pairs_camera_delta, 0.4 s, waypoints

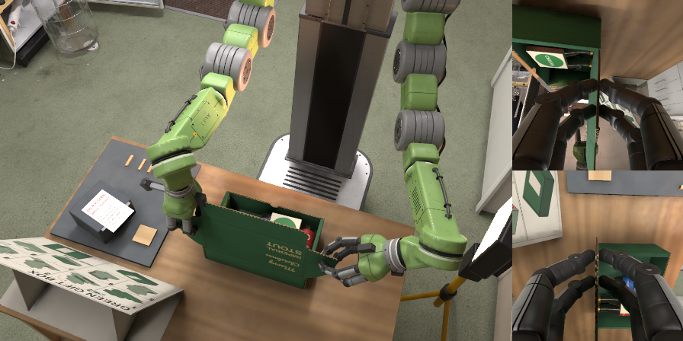R -155 117 1076, 1 56 83, 28 -80 53, 1, tips 18 -9 147, 18 8 147, -18 7 147, -18 -10 147. L 160 205 1029, -72 25 65, -20 82 -54, 0, tips 19 8 146, 18 -7 146, -18 -7 147, -18 7 147. Base. Camera 1910, -1 -56 -83

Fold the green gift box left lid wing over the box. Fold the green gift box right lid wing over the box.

R: position x=+0 y=+0 z=+1 rotation rx=+0.1 ry=+0.4 rz=+0.6 grip=-1 thumb thumb_x=+0 thumb_y=+27 thumb_z=-16 index index_x=+0 index_y=-38 index_z=-26 middle middle_x=+0 middle_y=-35 middle_z=-24 ring ring_x=+0 ring_y=+37 ring_z=-24 | L: position x=+0 y=+0 z=+1 rotation rx=-0.3 ry=-0.2 rz=-0.4 thumb thumb_x=+0 thumb_y=-26 thumb_z=-17 index index_x=+0 index_y=+35 index_z=-25 middle middle_x=+0 middle_y=+39 middle_z=-28 ring ring_x=+0 ring_y=-36 ring_z=-27 | base forward=+0 left=+0 turn_left=+0.0
